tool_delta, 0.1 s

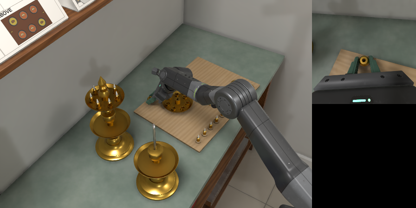R -67 1084 1093, -60 77 22, 34 0 94, 31. Base. Camera 1912, -3 72 70, 100 4 0

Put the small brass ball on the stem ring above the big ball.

R503500497500500500469 B500500500
